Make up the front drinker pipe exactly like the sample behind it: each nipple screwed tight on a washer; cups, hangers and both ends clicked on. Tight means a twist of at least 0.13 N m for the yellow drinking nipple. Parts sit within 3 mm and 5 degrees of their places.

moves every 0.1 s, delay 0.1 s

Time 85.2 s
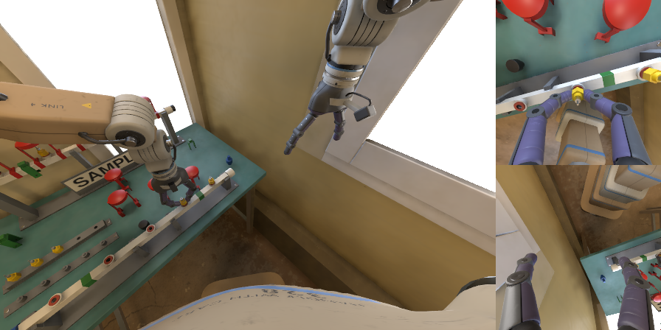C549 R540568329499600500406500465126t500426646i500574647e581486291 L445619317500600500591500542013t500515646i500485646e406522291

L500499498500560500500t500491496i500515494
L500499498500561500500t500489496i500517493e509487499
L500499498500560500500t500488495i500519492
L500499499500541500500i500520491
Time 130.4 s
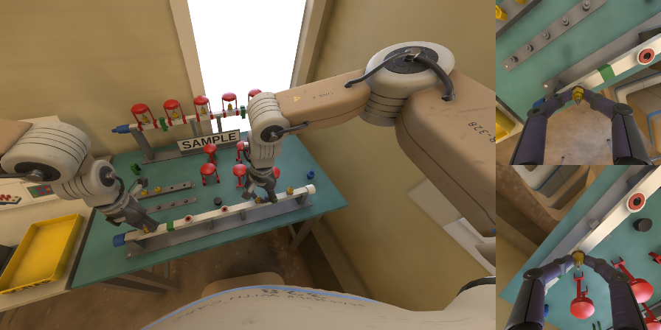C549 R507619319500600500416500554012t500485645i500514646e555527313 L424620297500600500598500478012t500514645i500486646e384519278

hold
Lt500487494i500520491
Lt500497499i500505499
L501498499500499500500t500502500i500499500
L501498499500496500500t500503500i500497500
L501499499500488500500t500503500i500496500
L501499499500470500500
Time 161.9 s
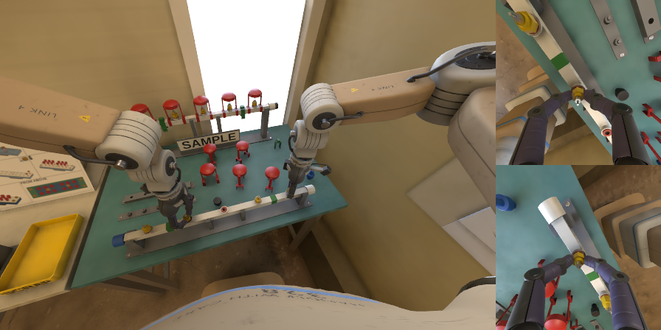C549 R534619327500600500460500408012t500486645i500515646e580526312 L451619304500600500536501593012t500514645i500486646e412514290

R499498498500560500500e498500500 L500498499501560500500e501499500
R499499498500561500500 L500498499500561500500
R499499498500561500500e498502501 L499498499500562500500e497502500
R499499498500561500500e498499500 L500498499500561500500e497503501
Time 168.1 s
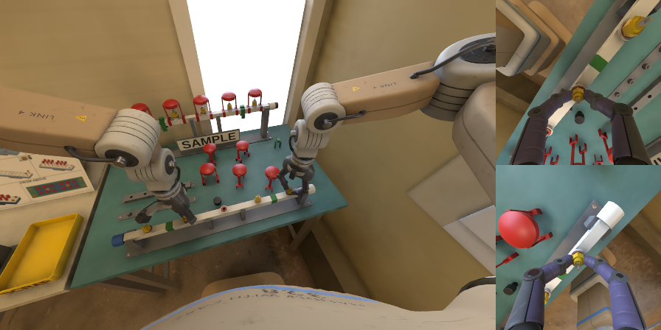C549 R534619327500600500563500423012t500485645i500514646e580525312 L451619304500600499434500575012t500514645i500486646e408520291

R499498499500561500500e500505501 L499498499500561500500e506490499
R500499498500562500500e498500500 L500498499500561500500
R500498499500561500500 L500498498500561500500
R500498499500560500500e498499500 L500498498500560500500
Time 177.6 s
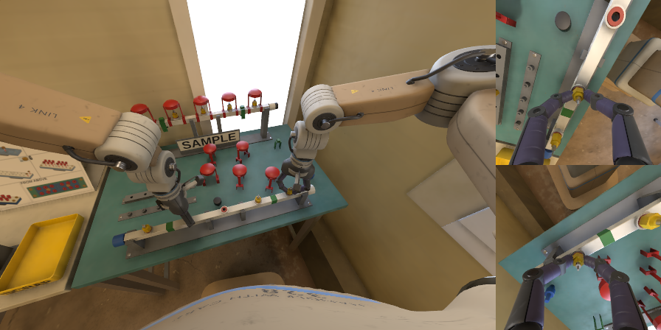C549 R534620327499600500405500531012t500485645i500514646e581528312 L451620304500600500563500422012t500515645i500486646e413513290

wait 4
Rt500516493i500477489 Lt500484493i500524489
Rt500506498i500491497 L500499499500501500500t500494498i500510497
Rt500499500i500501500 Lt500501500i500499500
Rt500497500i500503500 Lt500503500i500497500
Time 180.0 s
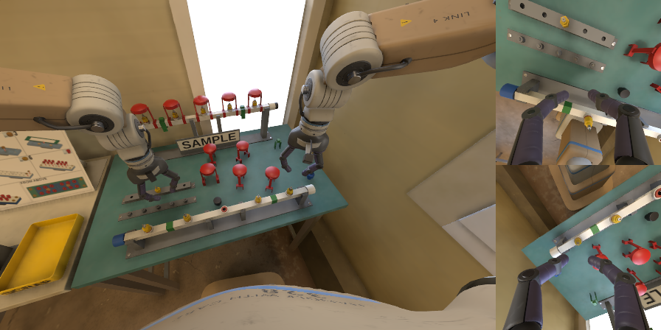C549 R534593327499600499405500531030t500477646i500523646e581504304 L430612322500600500567500574029t500523646i500477647e398518286

L475510521500450501500
L474510521500448501500
L474511521501448501500
L475511520501450500500
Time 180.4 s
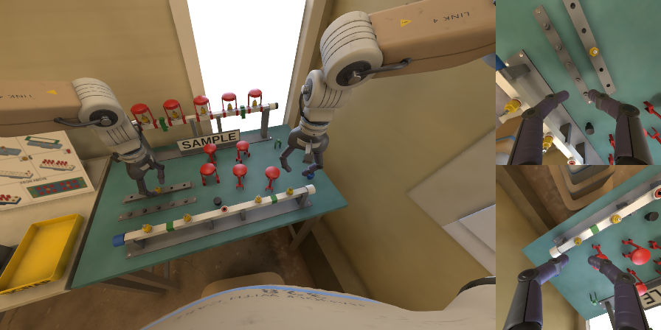C549 R534593327499600499405500531030t500477646i500523646e581504304 L420617332500600499499501600029t500523646i500477647e397526288

R500498498 L477510519501454500500
L479509517501458501500
L484511512501468501500
L490514508501479501500
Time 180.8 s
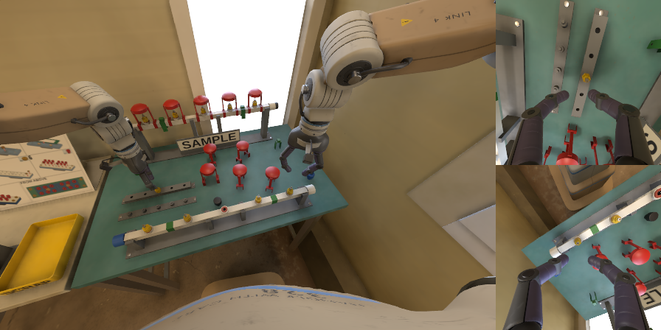C549 R534593327499600500405500531030t500477646i500523646e581504304 L411622339500600499445501583029t500523646i500477647e400532290

L495514503500489500500
L499510500
L500506498
L501503498
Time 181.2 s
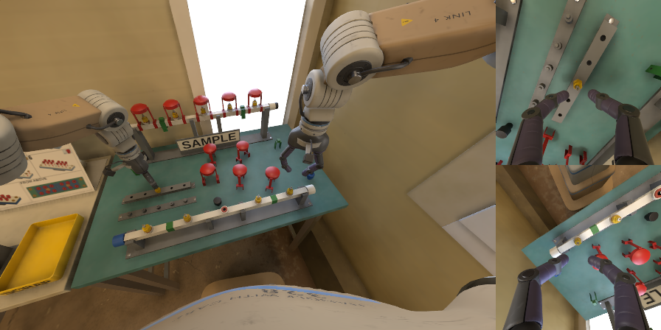C549 R534593327499600499405500531030t500477646i500523646e581504304 L408627342501600499429501570029t500523646i500477647e403537291

hold
hold
hold
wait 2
L501498496
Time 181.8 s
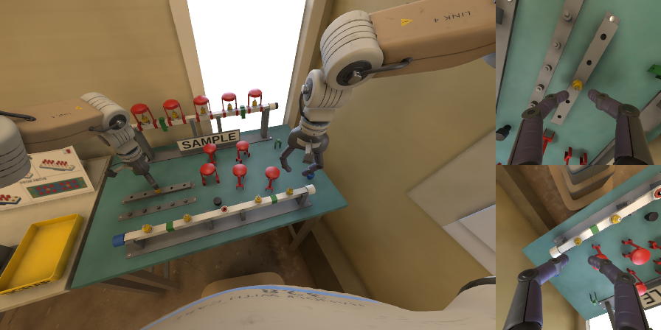C549 R534593327499600499405500531030t500477646i500523646e581504304 L408629342500600499429501571029t500523646i500477647e403538291

hold
hold
L500498498
hold
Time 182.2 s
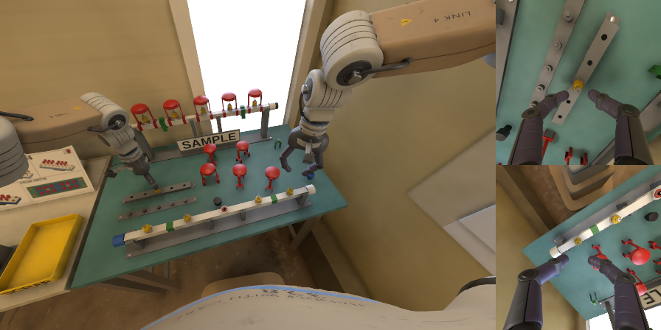C549 R534593327499600499405500531030t500477646i500523646e581504304 L409628342500600499429501571029t500523646i500477647e403538291

L501499498
L501507497
L500515497
L500519498
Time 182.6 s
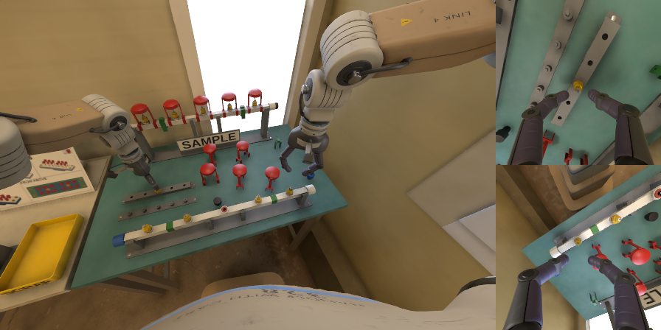C549 R534593327499600499405500531030t500477646i500523646e581504304 L408632341500600499429501571029t500523646i500477647e403540292

L501517498
L501513497
L500506498
L500501498
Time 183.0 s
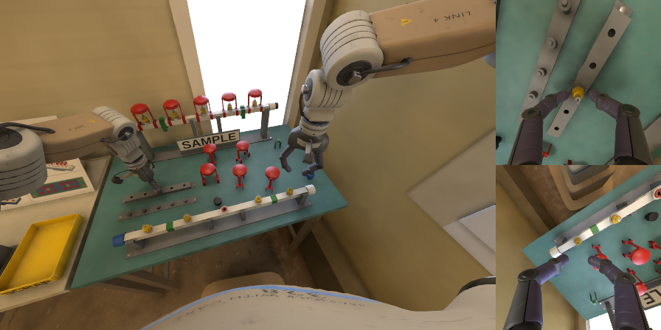C549 R534593327499600499405500531030t500477646i500523646e581504304 L409638342500600499429501571029t500523646i500477647e405544292

hold
L501499497
hold
hold
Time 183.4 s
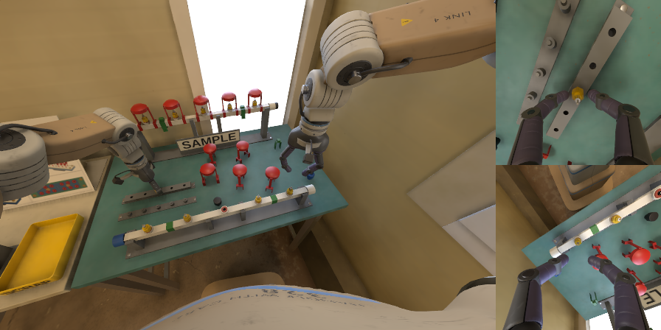C549 R534593327499600499405500531030t500477646i500523646e581504304 L409638342500600499429501571029t500523646i500477647e406545292

Lt500496500i500505500
hold
Li500505500
Lt500496501i500505500
Li500505500
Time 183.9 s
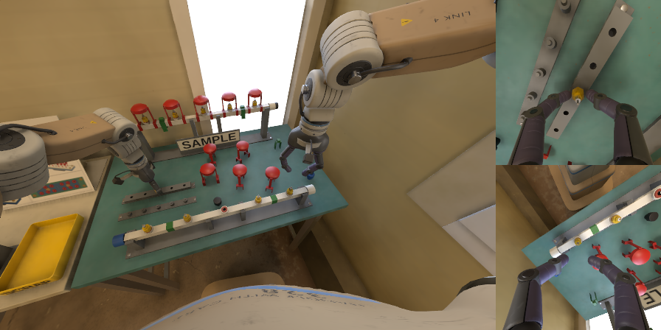C549 R534593327499600499405500531030t500477646i500523646e581504304 L409638342500600499429501571020t500519646i500482647e405545292

Lt500496500i500505500
Lt500494500i500501500
Lt500495498i500507497
Lt500491496i500514494
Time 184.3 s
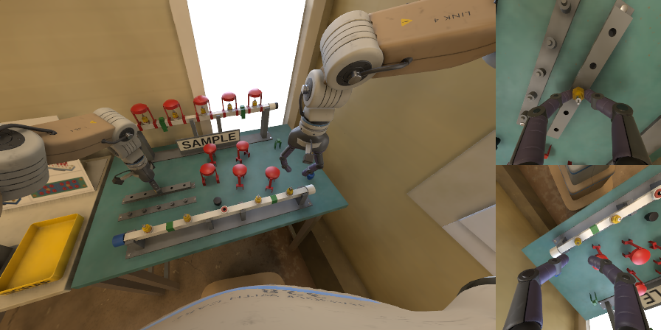C549 R534593327499600499405500531030t500477646i500523646e581504304 L409638342500600499429501571014t500515647i500484647e405544292

L500497497t500487494i500521490
L501489497i500520491
L503480497501498500500
L510476493500492500500
L519475489500484500500e494482499
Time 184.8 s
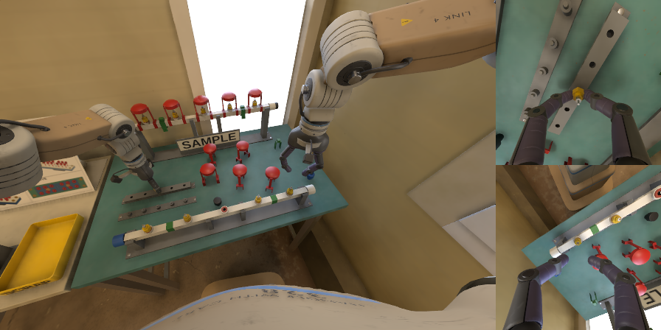C549 R534593327499600499405500531030t500477646i500523646e581504304 L409633341500600500428500569012t500515646i500486646e402540291

L533478484500473500500e496484499
L545479480500463500500e502484501
L550482478499459500500e511486503
L552480478499457500500e515482505
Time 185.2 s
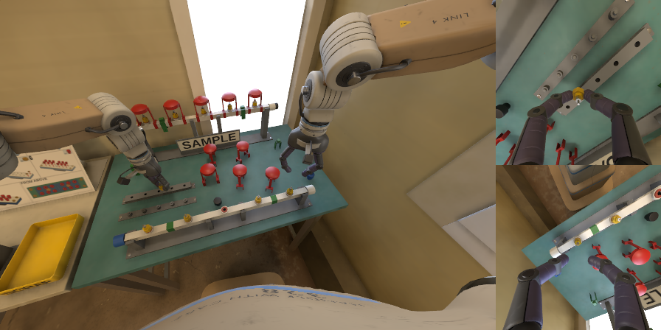C549 R534594327500600499405500531030t500477646i500523646e581505305 L421626336500600501409500541012t500515646i500486646e400535290

L552482476499456499500e519484505
L552480477500456499500e522483505
L551482477499457499500e528485506
L552482477499456499500e532483505
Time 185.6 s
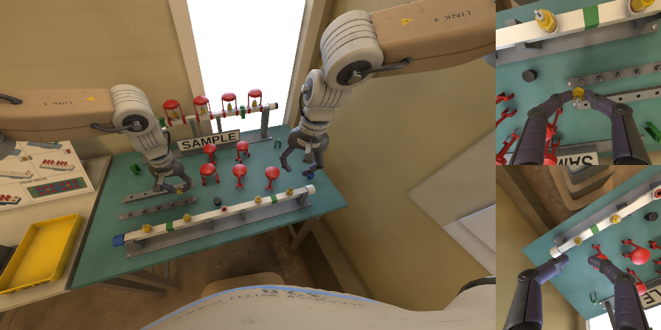C549 R534593327499600499405500531030t500477646i500523646e581504304 L442618327500600501402500481012t500515646i500486646e407527292

L551481478500457500500e534481503
L551482477499457500500e536486502
L549482478499458499500e536487500
L547484480500460499500
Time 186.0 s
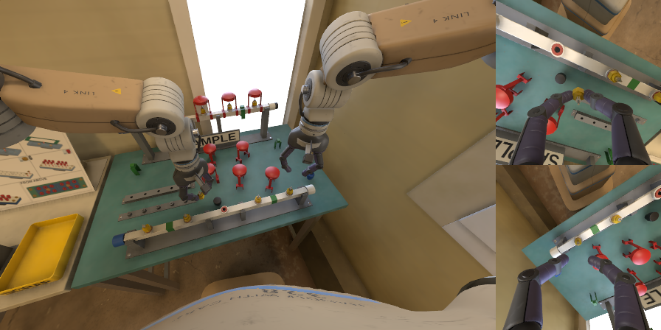C549 R534593327499600499405500531030t500477646i500523646e580504304 L466610316500600500437500423012t500515646i500486646e424518293

L533496485500471499500
L520507490500482499500
L507510495500492500500
L501507498500497500500
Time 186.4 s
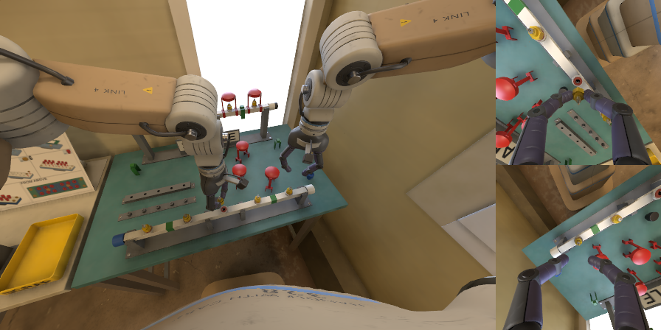C549 R534593327499600499405500531030t500477646i500523646e580504304 L479610311500600500468500405012t500515646i500486646e432521293

hold
hold
hold
hold
hold
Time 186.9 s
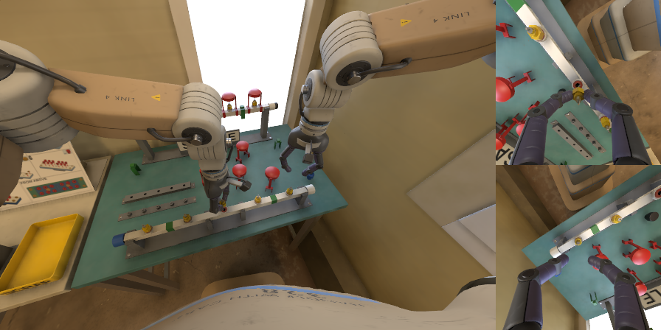C549 R534593327499600499405500531030t500477646i500523646e580504304 L479611311500600500470500405012t500515646i500486646e432522294

hold
L498499499
hold
hold
L499499499
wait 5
L499500498
L499502499
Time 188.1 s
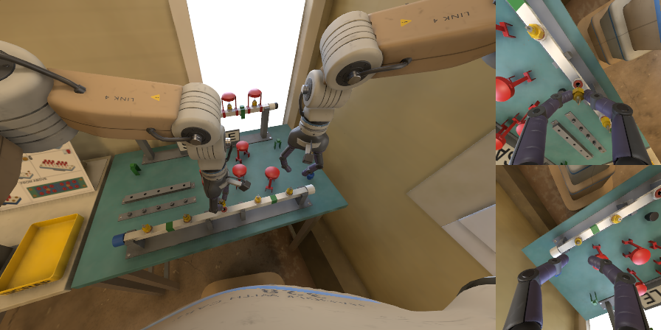C549 R534593327499600499405500531030t500477646i500523646e580504304 L479611311500600500469500405012t500515646i500486646e432522294

L499504499
L500505499
L500505498
L500505498
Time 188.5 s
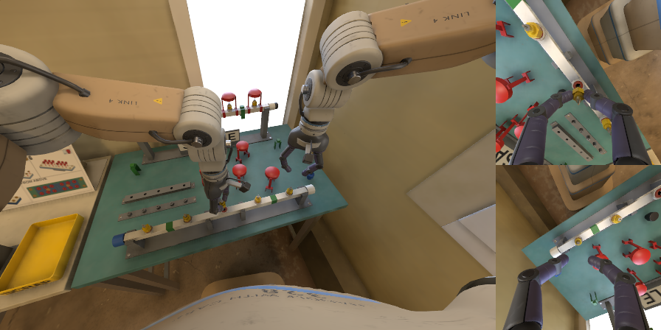C549 R534593327499600499405500531030t500477646i500523646e580504304 L479613312500600500470500405012t500515646i500486646e432523294

L499505499
L499504499
L499504499
L499504498
